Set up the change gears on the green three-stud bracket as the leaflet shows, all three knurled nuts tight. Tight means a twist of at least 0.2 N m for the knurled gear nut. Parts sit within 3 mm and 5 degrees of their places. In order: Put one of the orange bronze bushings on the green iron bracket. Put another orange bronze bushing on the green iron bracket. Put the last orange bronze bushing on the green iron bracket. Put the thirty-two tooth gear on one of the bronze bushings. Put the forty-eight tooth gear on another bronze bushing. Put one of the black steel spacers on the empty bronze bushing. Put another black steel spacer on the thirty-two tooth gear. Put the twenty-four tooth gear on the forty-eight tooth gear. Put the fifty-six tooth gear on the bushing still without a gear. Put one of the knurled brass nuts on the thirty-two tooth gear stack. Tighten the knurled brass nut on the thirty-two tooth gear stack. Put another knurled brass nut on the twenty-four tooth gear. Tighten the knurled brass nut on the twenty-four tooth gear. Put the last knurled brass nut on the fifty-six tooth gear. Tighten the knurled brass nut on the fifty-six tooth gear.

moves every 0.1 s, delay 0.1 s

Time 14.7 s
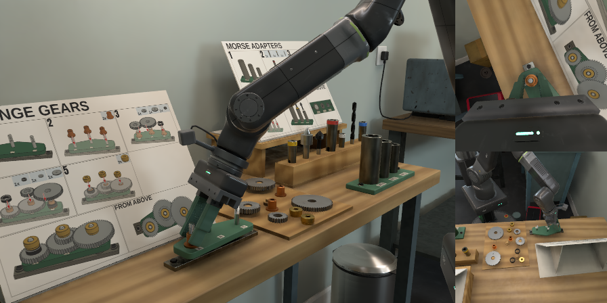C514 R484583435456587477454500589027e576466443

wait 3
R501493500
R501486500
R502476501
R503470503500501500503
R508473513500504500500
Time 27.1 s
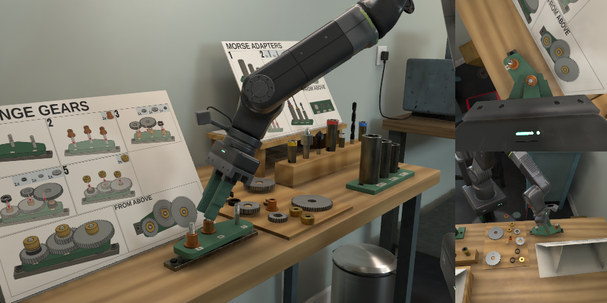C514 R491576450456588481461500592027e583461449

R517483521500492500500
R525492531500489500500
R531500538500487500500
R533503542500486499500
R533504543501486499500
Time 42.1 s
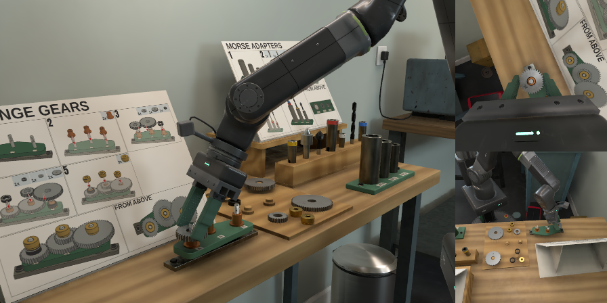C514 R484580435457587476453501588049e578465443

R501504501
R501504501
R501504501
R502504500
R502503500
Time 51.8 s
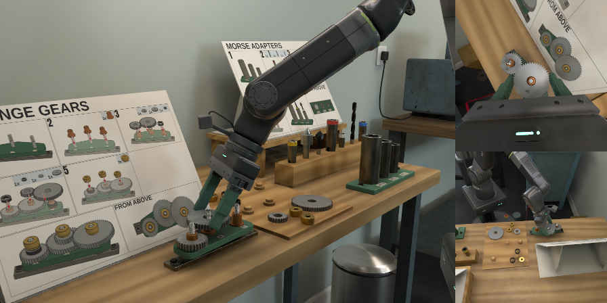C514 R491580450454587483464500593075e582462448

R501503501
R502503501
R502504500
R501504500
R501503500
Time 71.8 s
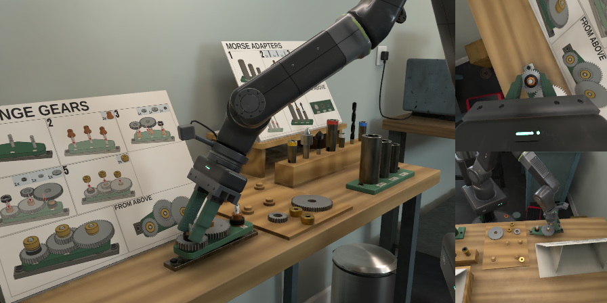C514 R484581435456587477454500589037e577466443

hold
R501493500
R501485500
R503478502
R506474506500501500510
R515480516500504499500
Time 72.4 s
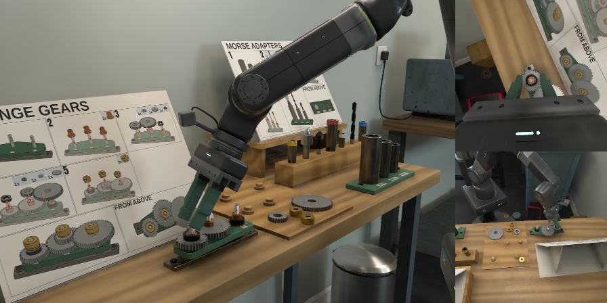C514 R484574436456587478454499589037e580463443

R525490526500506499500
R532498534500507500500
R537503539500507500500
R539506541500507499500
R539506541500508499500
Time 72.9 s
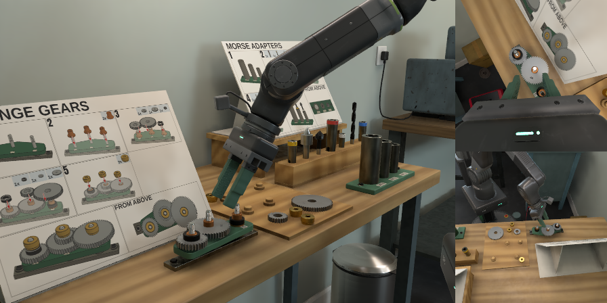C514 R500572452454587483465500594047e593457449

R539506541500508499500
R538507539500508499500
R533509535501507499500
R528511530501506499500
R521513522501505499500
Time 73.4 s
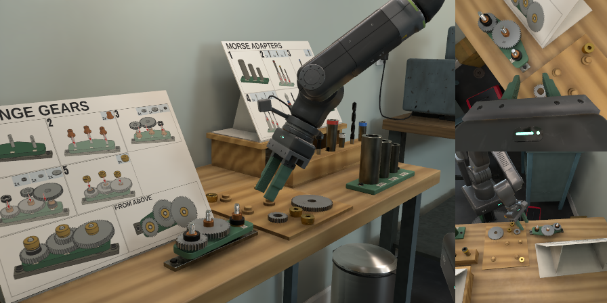C514 R520576473453588489478501598047e602453455

R514515515501504499500
R507514507
R503510502500501500500
hold
hold
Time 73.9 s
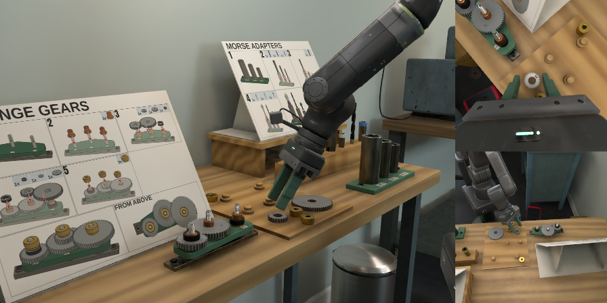C514 R525583479453588492483500599047e600454459

hold
hold
hold
R500500500
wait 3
R501504500
R500509500
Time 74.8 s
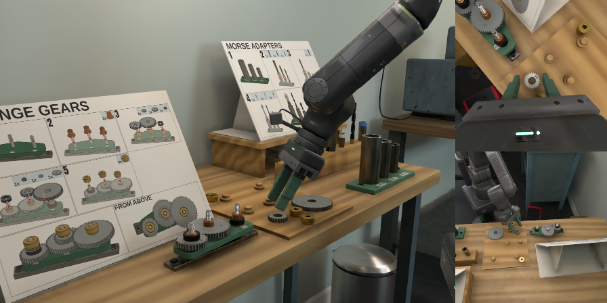C514 R525583479453588492483500599047e600454459

R500513500
R500514500
R501511500
R501506500
R501502500
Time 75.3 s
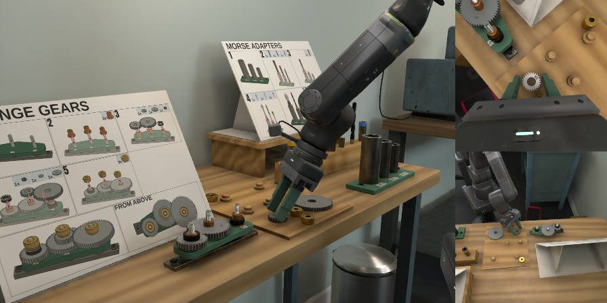C514 R525589479453588492483500599047e594457460

hold
hold
R501499500500500500476
hold
hold
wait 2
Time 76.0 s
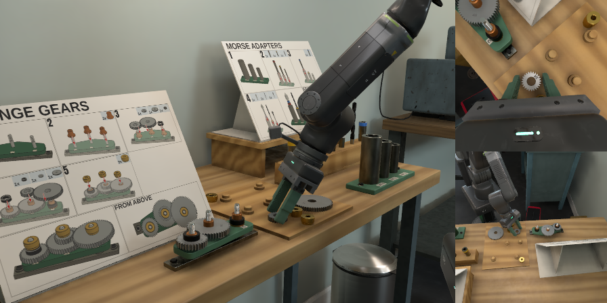C514 R525590479453588492483500599038e593457461

R500500500
hold
hold
R501494500
R500486499
R497474496500498500500
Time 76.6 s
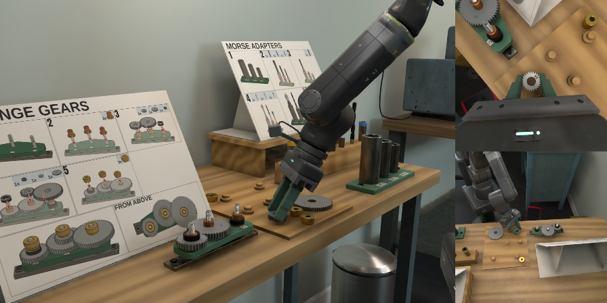C514 R525588479453588492483500599036e594456460

R491466491500496500500
R480466481500494500500
R469471473501493500500
R462480467500493500500
R460487465500493501500
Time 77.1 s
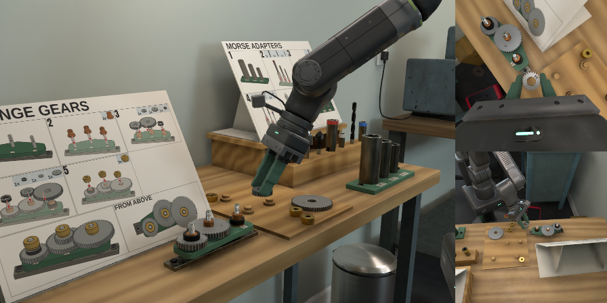C514 R514572469455588488474500597036e602453455

R460492466500493501500
R462494467499493501500
R468500471499494500500
R475507477500495500500
R485514487500497501500
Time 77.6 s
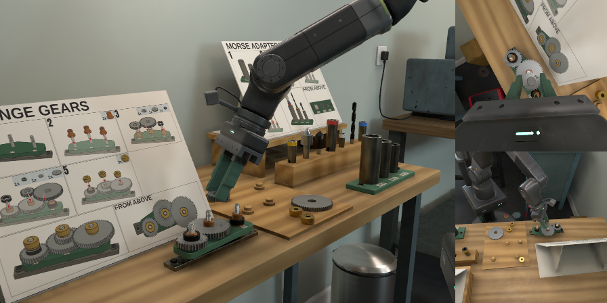C514 R493570452457588483462500593036e591458450

R494518495
R499515499
R501510500
R502504501500499500500
hold
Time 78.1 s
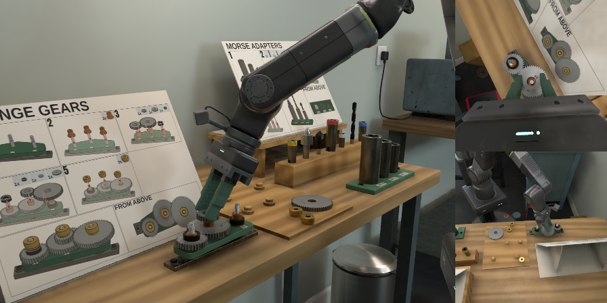C514 R490578449456588482461500592036e583462448

hold
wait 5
R502500500
R502501501
R501502501
R501503500
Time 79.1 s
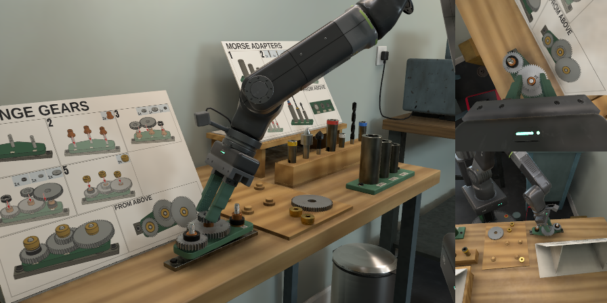C514 R491578450457588481460500592036e582462448

R501504500
R501504500
R501503500
R501503500
R501502500
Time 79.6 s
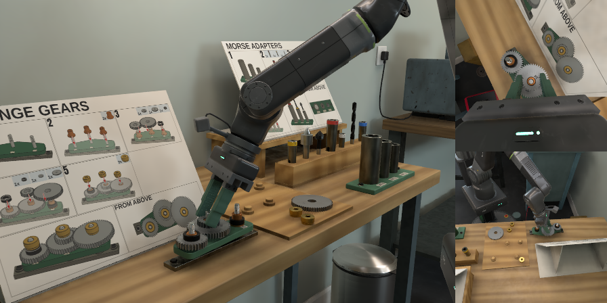C514 R491581450457588481460500592036e581463448

hold
R501500500
hold
hold
R501500500500500500510
R501500500500500500509
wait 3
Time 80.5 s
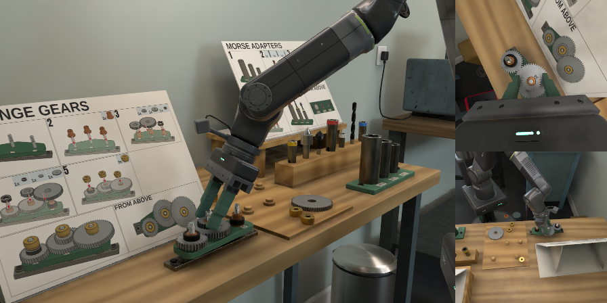C514 R491581450457588481460500592046e580463448

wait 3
R501494500
R501487501
R502479501500501500500
R505475503500502500540
R513479511500503500540
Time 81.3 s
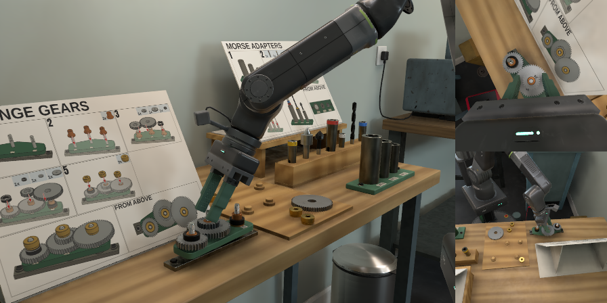C514 R491576450457588482461500592045e584461448

R522487520500505500540
R530496528500508500540
R536502533500509500540
R538504535500509500528
R539505536500510499500
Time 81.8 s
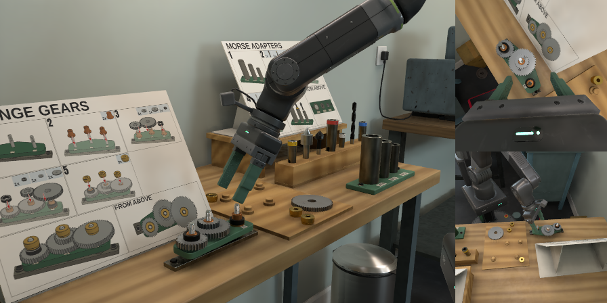C514 R504571462455588486471500596088e596455452

R539506536500510499500
R539506535500509499500
R539505535501509499500
R539505536501510499500
R538505535500510500500
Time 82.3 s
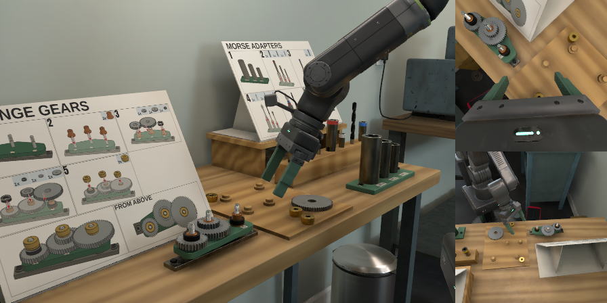C514 R525574481454589494489500599098e607452457

R536506534500509500500
R532507530501508499500
R527509525501507499500
R520511518500505499500
R514513512500504499500
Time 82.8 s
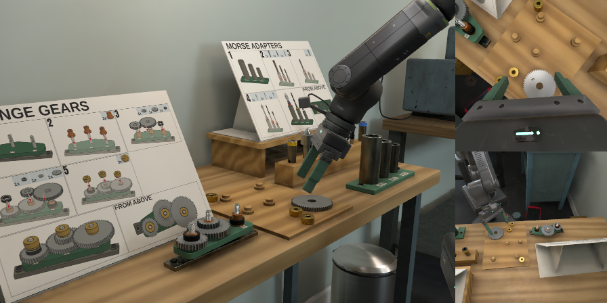C514 R544578498454589502505500600098e613450461

R507512506
R502508502
R501504500
R501501500500501500500
hold
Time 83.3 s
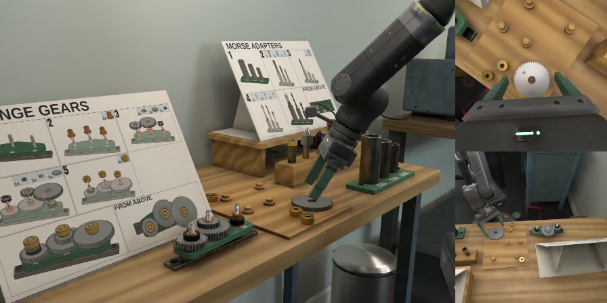C514 R547583501454589504509500600098e610452465

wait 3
R500500499
hold
R500500499
hold
hold
R500504500
R499509500
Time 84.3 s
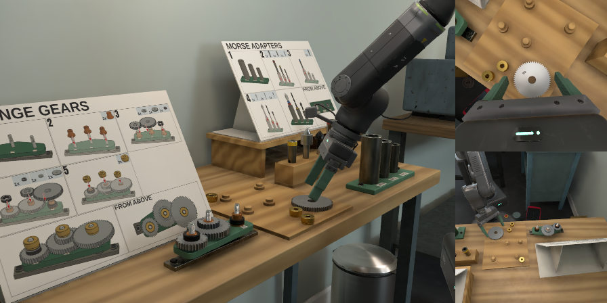C514 R547583501455589504509500600098e610452464

R499512500501499500500
R499513500
R500510500
R500506500
hold
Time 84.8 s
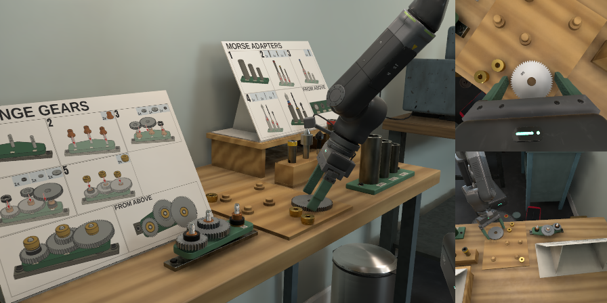C514 R547589502455589504509499600098e604454468

hold
R501500500500500500476
hold
hold
R500499499
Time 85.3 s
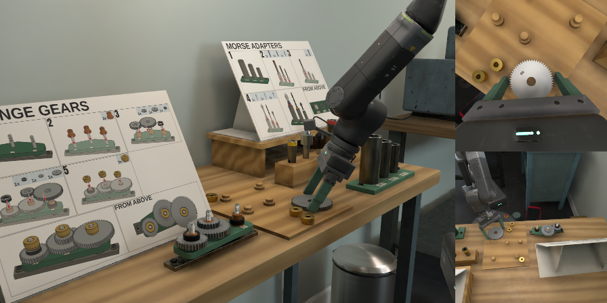C514 R547590502455589504509500600098e603454468

hold
hold
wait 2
R501494500
R500487499
R498478496500498500500
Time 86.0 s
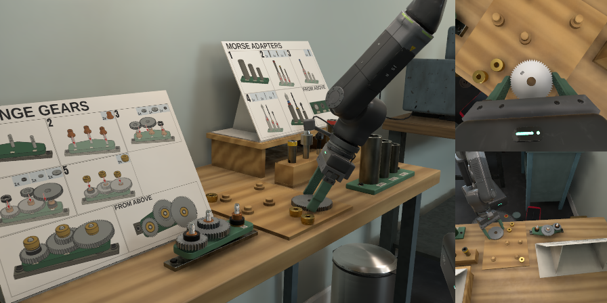C514 R547589502455589504509500600087e604454468

R494470492500496500500
R484469483500494501500
R474473473500492501500
R468480467500492500500
R466485465500492500500
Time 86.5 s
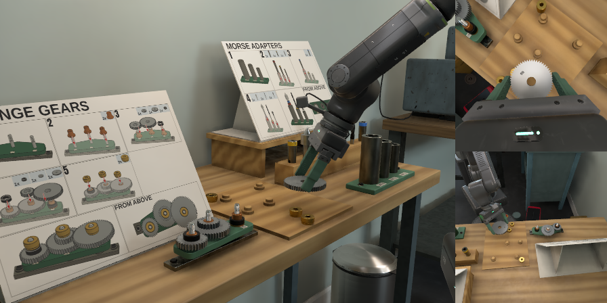C514 R540576494454589500500500600087e613450460

R465489464499491501500
R465492464499491501500
R464493464500492501500
R465493464500492500500
R467494466499492500500
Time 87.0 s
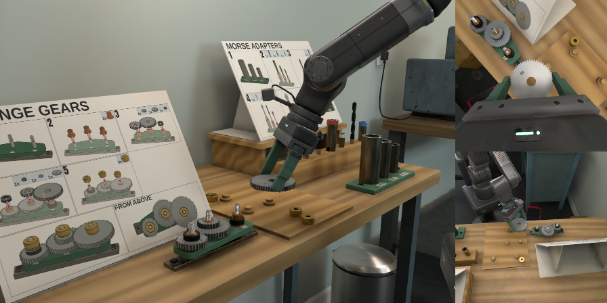C514 R520570475455589493484500599087e607452455

R470496470499492501500
R476502475500494501500
R482509481500495501500
R490514490
R497516497499499500500
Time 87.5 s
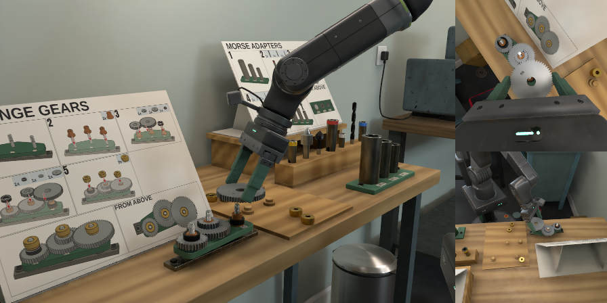C514 R504571460456589487471500596087e596455451

R501513500
R502507501
R502502501
hold
R501499500
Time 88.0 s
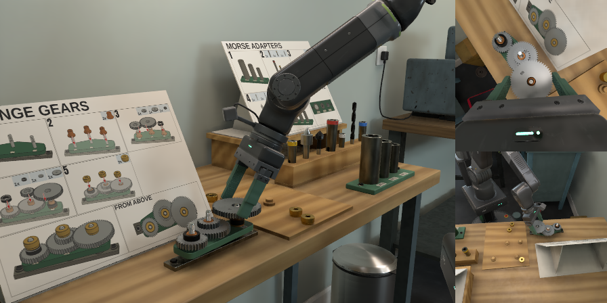C514 R503577459456589486470500596087e591457451

hold
hold
R501500500
R502501500
R502502500
R501502500
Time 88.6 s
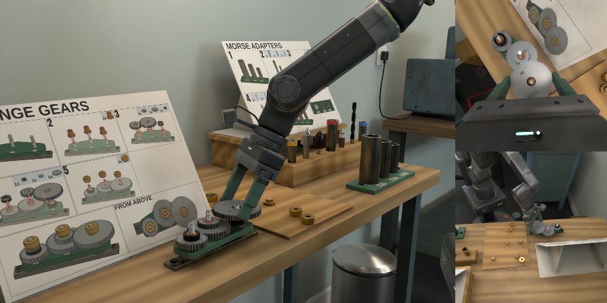C514 R503579459457589486470500596087e590458451

R501503500
R501503500
R501503500
R502502500
R502501500
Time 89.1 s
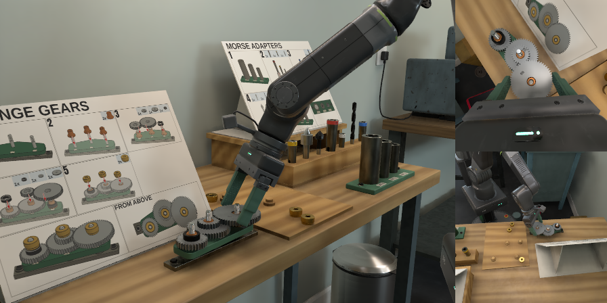C514 R503581459457589486470500596087e588459451

hold
hold
R501500500500500500510
R501500500500500500509
hold
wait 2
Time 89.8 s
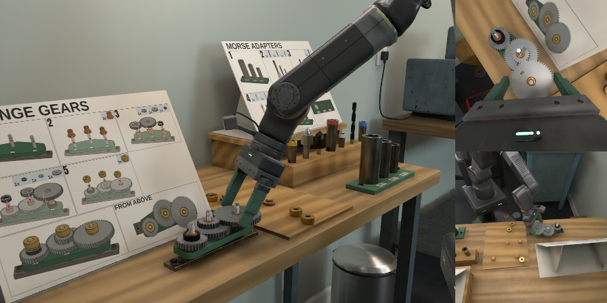C514 R503581459456589486470500596097e588459451

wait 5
R501499501
hold
hold
hold
R501493500
R502486500
R503482500501497500500
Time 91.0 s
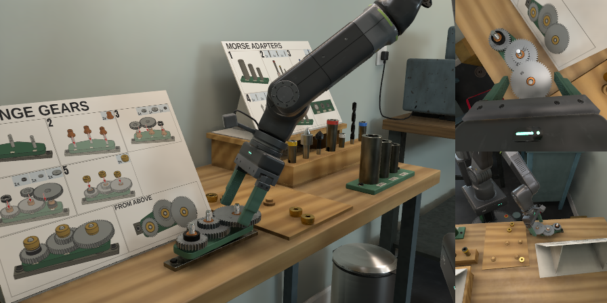C514 R503580459456589486470500596096e589458451

R503481501502494500500
R506484502503489499500
R509489503504485499460
R511494505504483499460
R513496505505482499460
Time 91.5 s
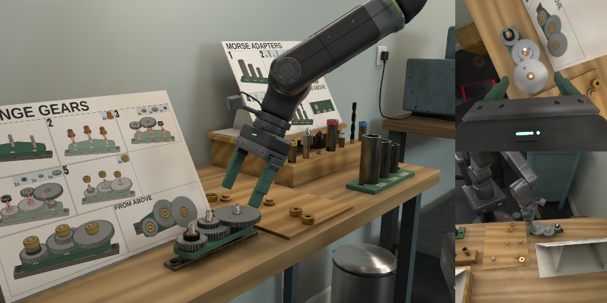C514 R507572460460590483453496588096e595455452

R513498505505481499500
R514499505505482499500
R514500506505482499500
R514501506505482499500
R514501505505482499500
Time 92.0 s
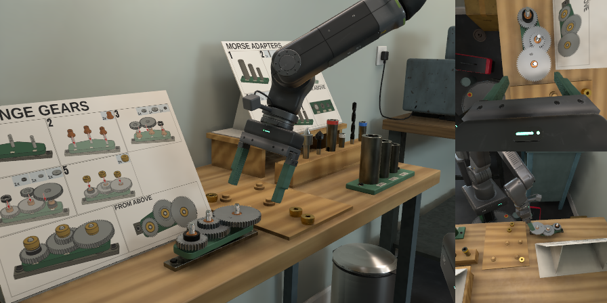C514 R514571463469593479425489565087e598455454

R514501505505482498462
R513501506505482498500
R513501506505482499500
R514501505505482499500
R514501505505482499500
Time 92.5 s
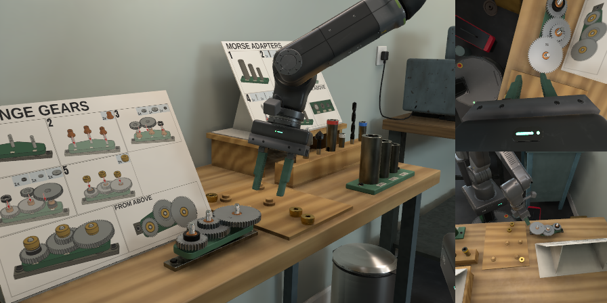C514 R521572466478595479407486534038e599454455

R513501505505482499500
R513501505505482499500
R513501505505482499500
R514502506505482499500
R514502506505482499500
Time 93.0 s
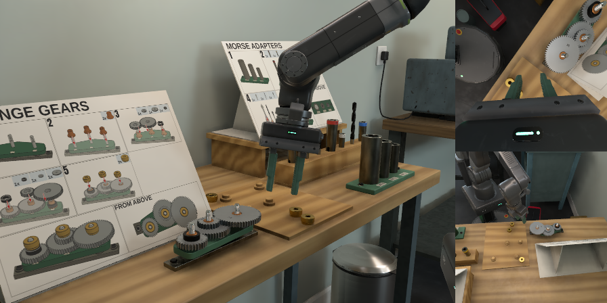C514 R528573469487598482401487499038e600454455

R513502505505482499500
R513502505505482499500
R513503505506481498500
R513504505506482499500
R513505505505482499500
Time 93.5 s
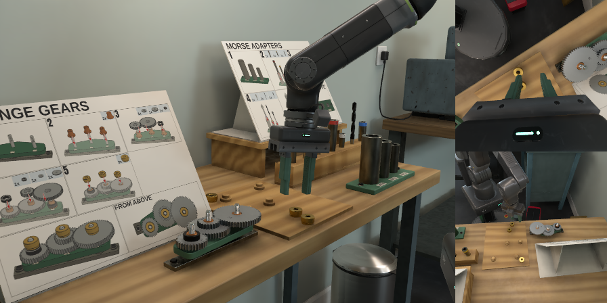C514 R535575472495599489408491463038e602453455

R512506505505482499500
R510507504505483499500
R509507503504484499500
R507507503504486499500
R505507502503489499500
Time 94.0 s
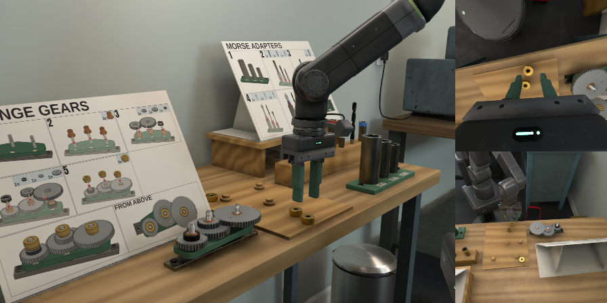C514 R540579474499600497424497435038e602453454

R504507501503491499500
R502507500502494500500
R501506500
hold
R501500500500500500500
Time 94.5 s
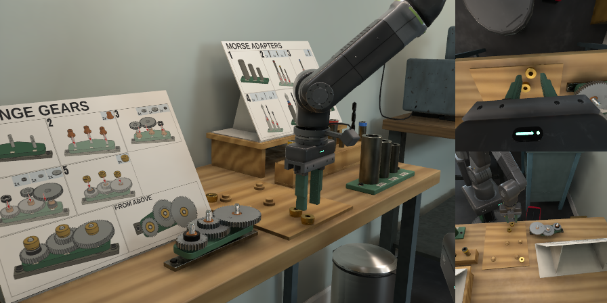C514 R541583475500600500432500426038e599454454

hold
R501500500
R501501500
R501505500
R500509500
R500513500
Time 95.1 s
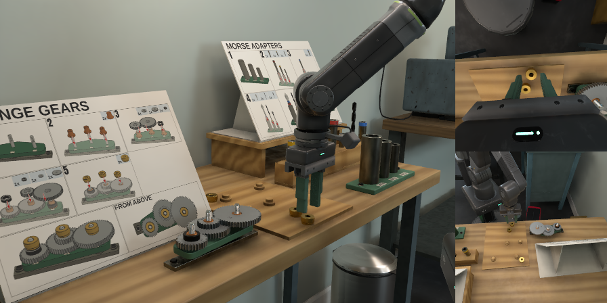C514 R542584475500600500432500426038e598454454

R501515500
R501512500
R501507500
R501503500
hold
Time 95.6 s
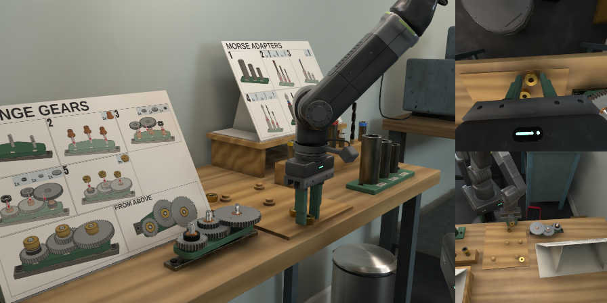C514 R542590475500600500432500426038e592457454

hold
R501499500500500500476
hold
hold
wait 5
R500494500500496500500
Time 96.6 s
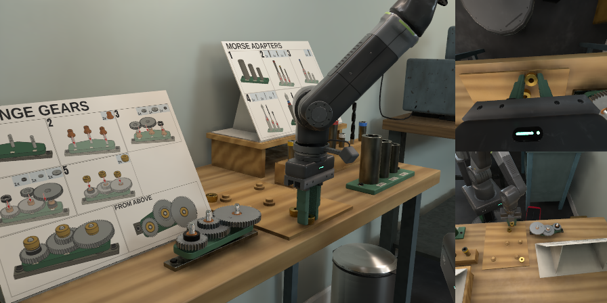C514 R542590475500600500432500426027e592457454

R500487499500492500500
R497478497500489500500
R491471493500485500500
R480470486500483500500
R469474478500483500500
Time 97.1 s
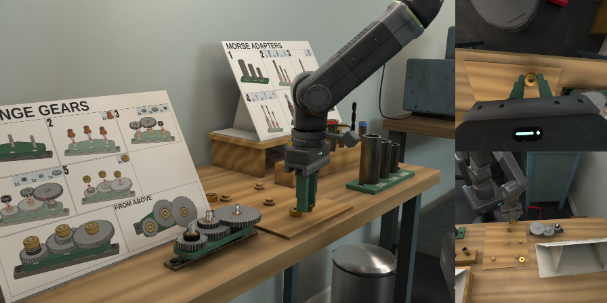C514 R539581473500600500446500416027e598454453

R462481473500484500500
R460487471500484500500
R459491471499483500500
R459493471499483500500
R459494471500483501500
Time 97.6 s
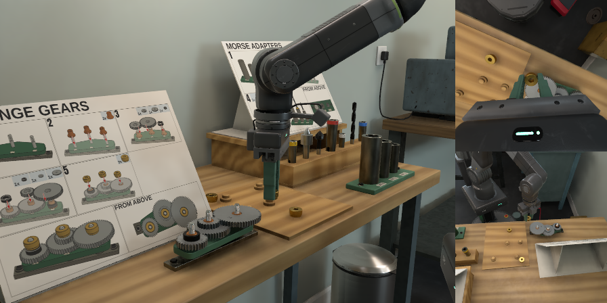C514 R519572459501600500476500403027e592457448

R459493471500484501500
R460493471499484500500
R461494472499483500500
R466497476500483501500
R472501479500484501500
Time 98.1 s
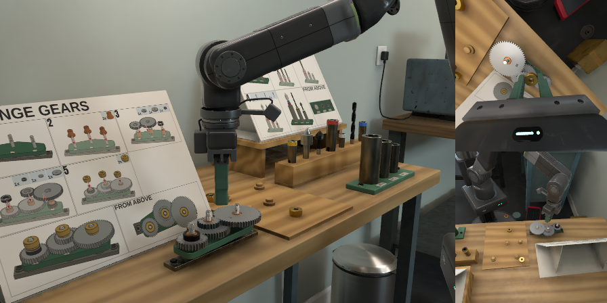C514 R496569443501600500508500400027e577466441

R480507485500484501500
R487511491500484500500
R495510497499487500500
R499507500499487501500
R501503501500472501500
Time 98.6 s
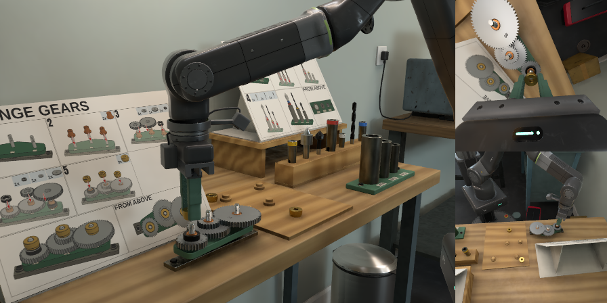C514 R485573436501600500537500407027e568473437

R501500501500455500500
R501499501500447500500
R501499501500446500500
R501499500500446500500
R501499500500446500500
